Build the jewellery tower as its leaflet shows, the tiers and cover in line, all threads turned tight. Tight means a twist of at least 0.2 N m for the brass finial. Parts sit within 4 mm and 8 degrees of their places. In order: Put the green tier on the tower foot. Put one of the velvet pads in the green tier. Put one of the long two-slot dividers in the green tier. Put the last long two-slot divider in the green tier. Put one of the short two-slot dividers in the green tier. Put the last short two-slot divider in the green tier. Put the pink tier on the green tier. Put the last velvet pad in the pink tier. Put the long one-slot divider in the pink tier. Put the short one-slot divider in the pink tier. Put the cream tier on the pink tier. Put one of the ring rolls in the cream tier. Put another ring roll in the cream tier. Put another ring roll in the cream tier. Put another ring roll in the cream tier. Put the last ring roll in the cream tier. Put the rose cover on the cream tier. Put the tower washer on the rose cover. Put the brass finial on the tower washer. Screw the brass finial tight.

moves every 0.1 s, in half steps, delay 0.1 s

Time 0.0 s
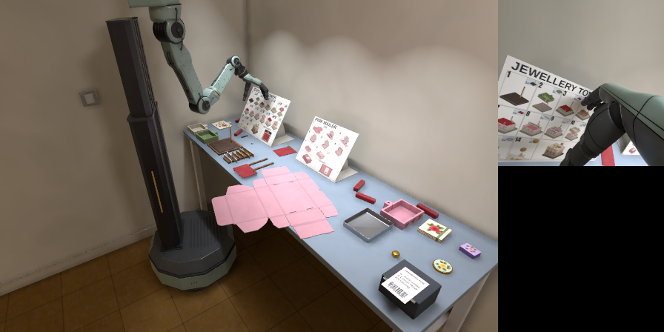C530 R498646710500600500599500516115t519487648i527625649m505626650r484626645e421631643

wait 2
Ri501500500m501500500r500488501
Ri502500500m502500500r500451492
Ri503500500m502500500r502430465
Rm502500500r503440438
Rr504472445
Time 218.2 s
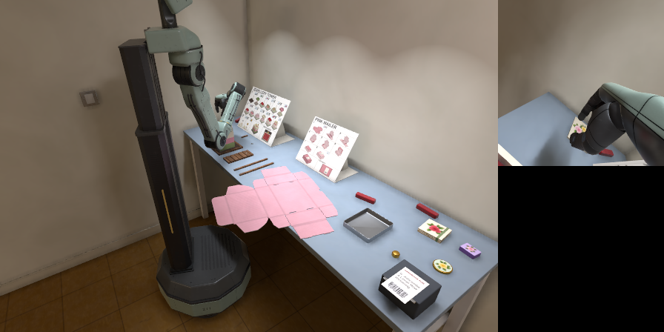C530 R441666708483596524438471573016t520531649i520582651m508551588r486549579e444668610

R512518596503494479500
R517524594505494480500
R525530592505494480500m500501501
R529534589505494480500
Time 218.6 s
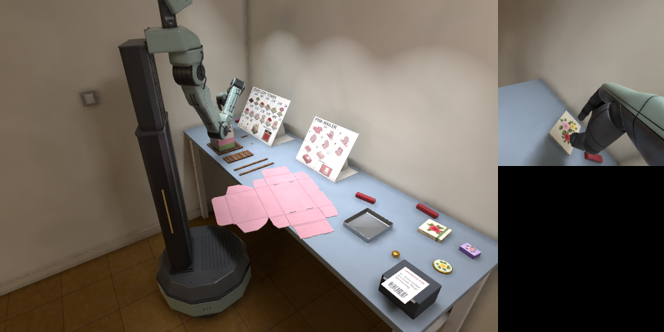C530 R444670726494597525431478569017t520531649i520582651m508552589r486549579e446662622

R533538584506494478500
R537544580506494478500
R541546577507494481500
R541546577507494481500
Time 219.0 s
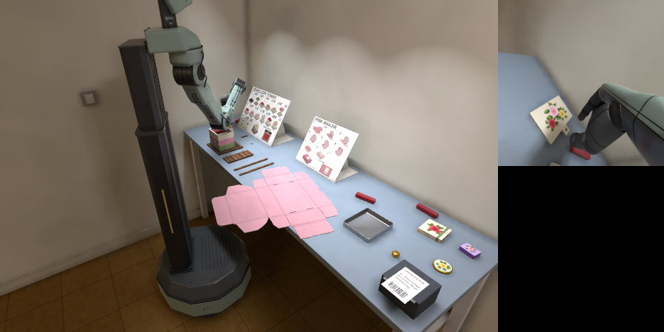C530 R452678745507596527425487565017t520531649i520582651m508552590r486549579e448654635

R539546572507494481500
R537542566506494483500
R533538556505494485500
R529532547504496486500
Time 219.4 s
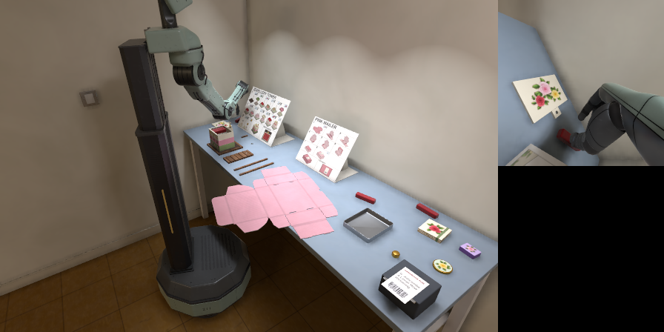C530 R460687761517594530421495561017t520531649i520582651m508553590r486549579e451643646

R526530543503498488500
R520528532504498491500
R510530516503498495500
R505526504
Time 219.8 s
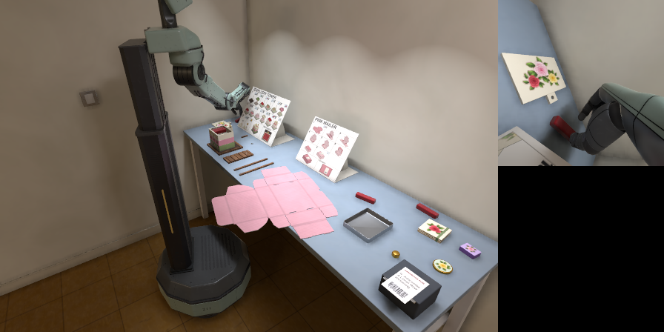C530 R465695770523592532419500559017t520531649i520582651m508553590r486549579e453631656

hold
hold
R501502498
hold
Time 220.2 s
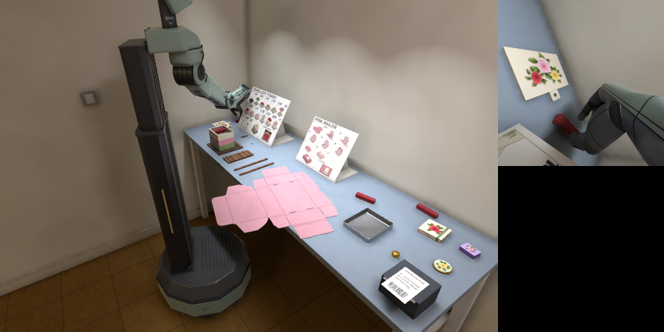C530 R465696770524591533419500559017t520531649i520582651m508553590r486549579e453631656

hold
R500502500
R501514498
R503526499
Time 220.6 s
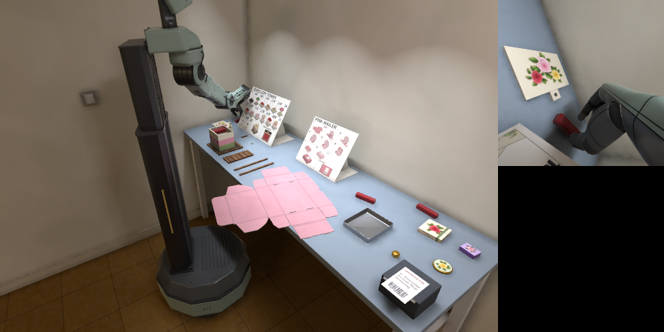C530 R465696770524591533419500559017t520531649i520582651m508553590r486549579e453631656

R503530499
R500524500
R500514500
hold
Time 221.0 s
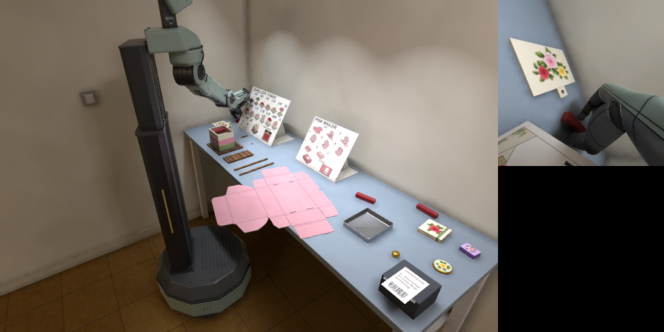C530 R466702770524592533419500559017t520531649i520582651m508553590r486549579e454629657

hold
Rt500502500i500496500
Rt500505500i501493500
Ri501493500
Rt500505500i501493500
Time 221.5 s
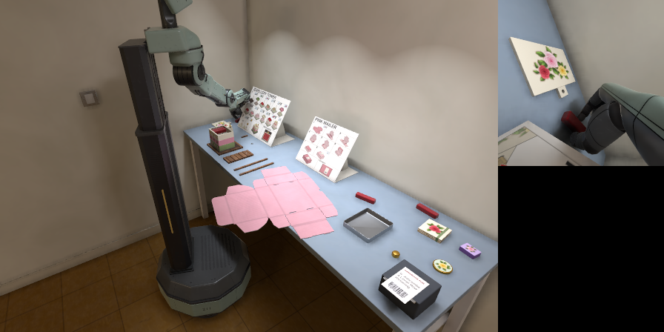C530 R466703770524591533419500559012t520534649i521577651m508553590r486549579e454628657

Rt499504500
Rt500503499i500495498m500500499
Rt500506498i501493497m500499496r500500497
Rt501506498
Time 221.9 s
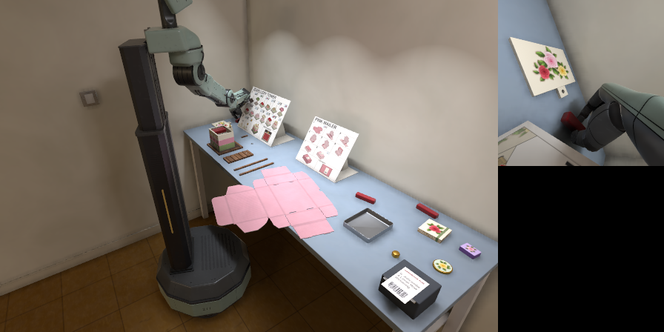C530 R466702770524591533419500559009t519535649i521575651m508553590r486549579e454628657

R500498500t501509498i501492498m500500496r500500496
R500488500m500500496r500500497
R498478499t501508499m500500496r500500497
R498472499m500500496r500500497
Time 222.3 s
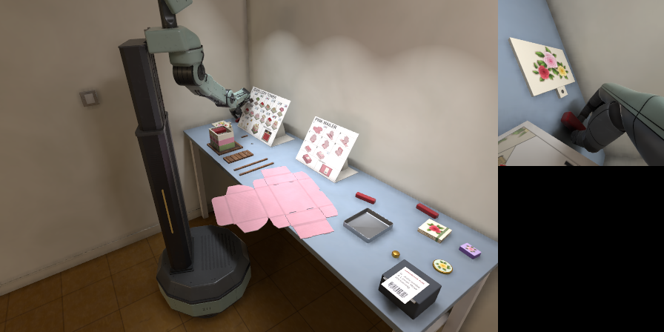C530 R466702770524591533419500559008t520536649i521574650m508552585r486549575e454629657

R500472500m500500496r500501497
R501482498
Rm500501497r500501497
hold
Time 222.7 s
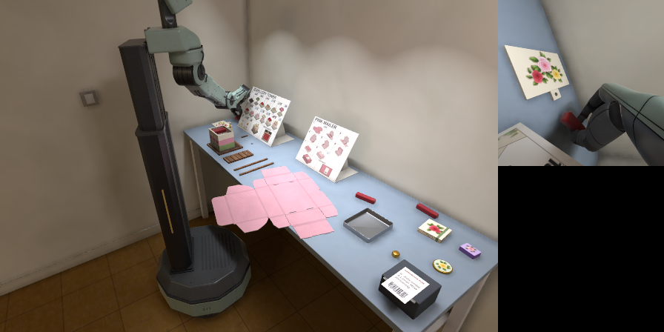C530 R466696770524591533419500559008t520536649i521574650m508552579r486550571e454631656

hold
hold
R494488490499502497500
R483476479498506495500
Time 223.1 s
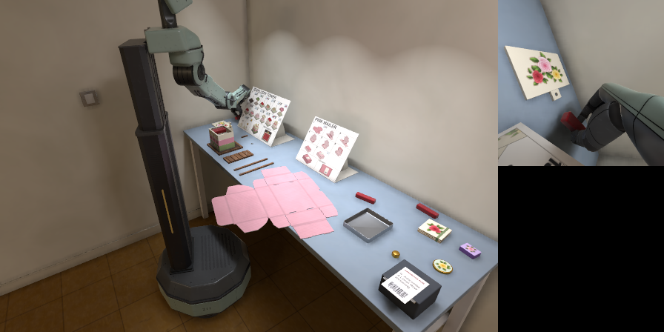C530 R465695769525591532419501559009t520536649i521574650m508553578r486550569e453633654

R475470468499508493500
R473470463497508492500
R474470461497510492500
R471468458495512491500
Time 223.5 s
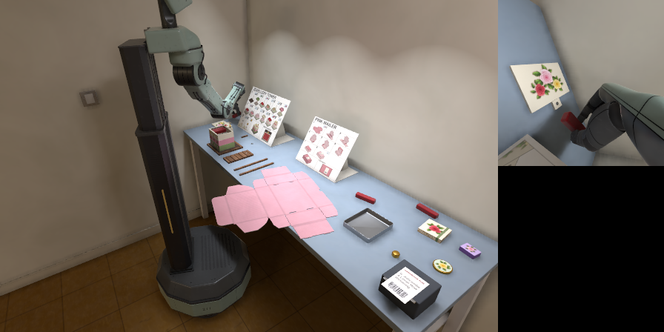C530 R461689762531590530423505563009t520536649i521574650m508553578r486550569e448642648

R465462448494514490500
R459456443493514488500
R455450437492516485500
R451446430492518485500
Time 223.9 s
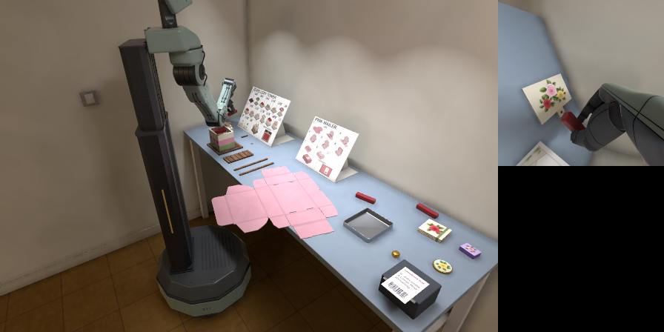C530 R453680750541588523430514570009t520536649i521574650m508553578r486550569e441651640

R448444427489520486500
R450446428489520486500
R452448433489518486500
R456452439488516488500
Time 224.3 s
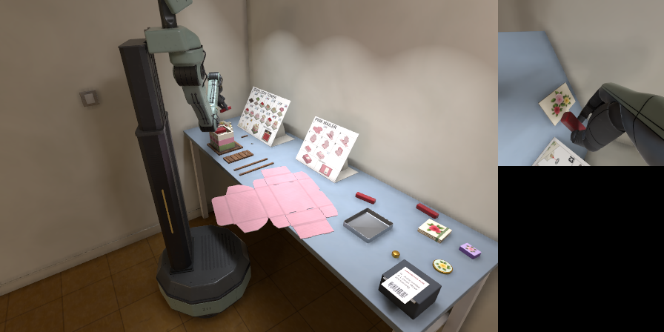C530 R442667732554584510444526579009t520536649i521574650m508553578r486550569e429657634

R467462453491514491500
R479476470494510495500
R491488487
hold
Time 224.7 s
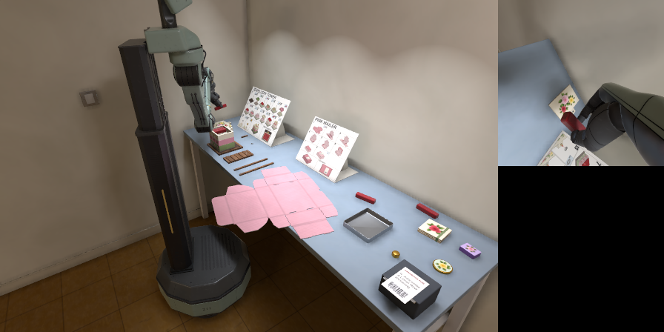C530 R437661725558582504451531581009t520536649i521574650m508553578r486550569e425657634

R500500500
hold
hold
B495500496
B487500488
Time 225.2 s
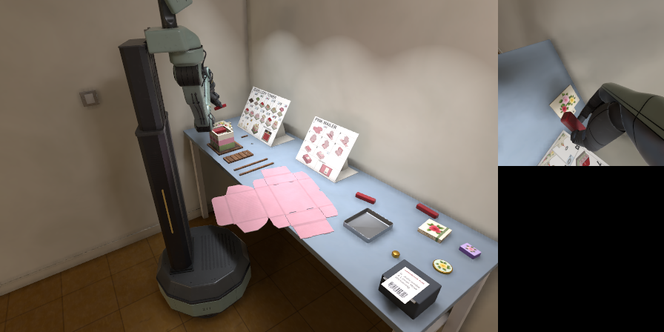C530 R437661725558582503451532581009t520536649i521574650m508553578r486550569e425656635

B478500479
R496498498 B470501471
B462501463
B456502458
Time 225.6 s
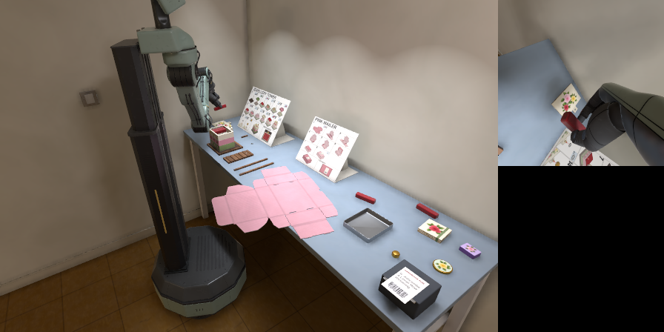C530 R437661721558582499456532584009t520536649i521574650m508553578r486550569e420656632

B450502452
R500500500 B445503449
B442503446
Rt501508498i501493499r500501500 B440503445
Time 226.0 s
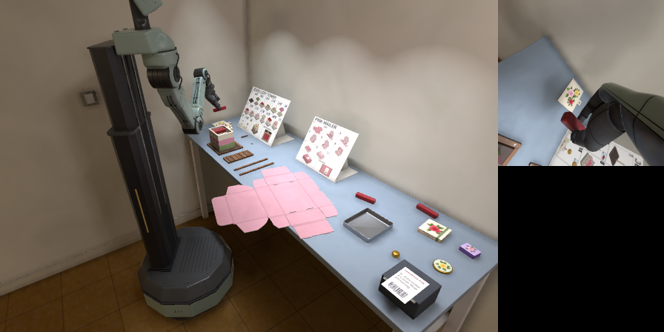C530 R437661713557582491469532590009t520536649i521574650m508553578r486550569e407656628

B440503444
B440503444
B443503447
B447503450
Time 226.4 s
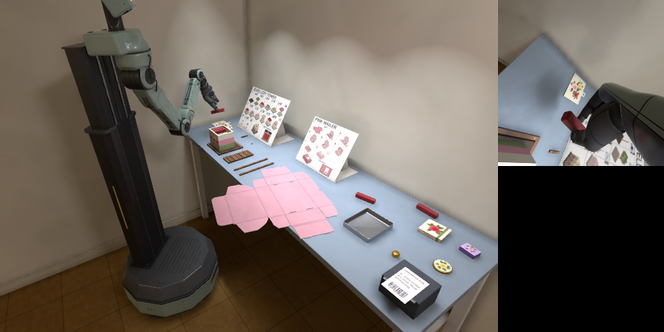C530 R434661703554582480486532594008t520536649i521575651m508553578r486551569e386656625

B452502456
B458502463
B465501468
B473501475
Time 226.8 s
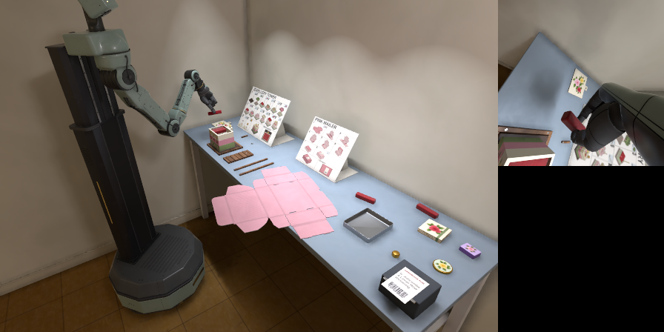C530 R431661697551582473499532595008t520536649i521575651m508553578r486551569e374656625

R500500500 B482501483
B491501491
hold
hold
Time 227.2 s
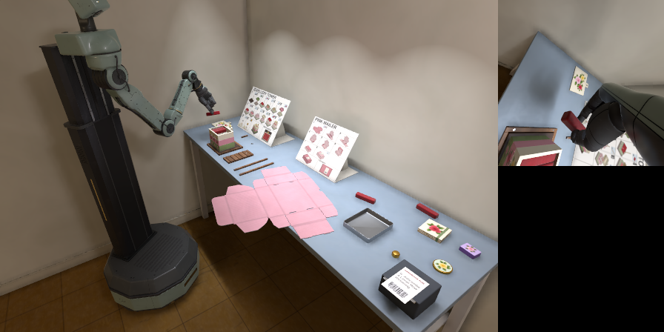C530 R429661695550582471503532595008t520536649i521575651m508553578r486551569e370656626

hold
hold
B500500500
B502500498
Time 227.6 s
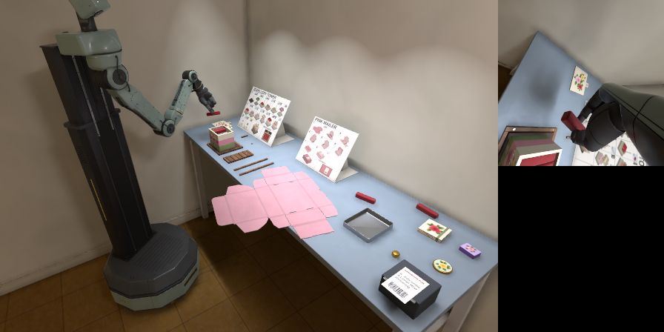C530 R429661695550582471503532595008t520536649i521575651m508553578r486551569e371656626

B506500490
B513500480
R504500497 B519499470
B525499460
